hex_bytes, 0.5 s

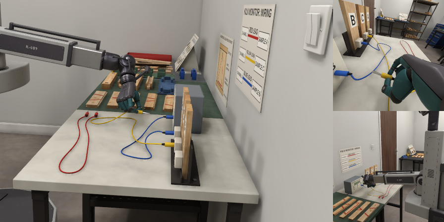R -87 416 1366, 43 89 -16, -33 -1 -95, 0, tips 18 36 104, 20 59 104, 7 33 70, -8 29 65, -17 31 57. Base. Camera 467, 2 28 96, 100 -6 0

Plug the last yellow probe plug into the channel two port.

9424C490E9A67E94DBFFE800800800800800800800800800800800800800800800800800800
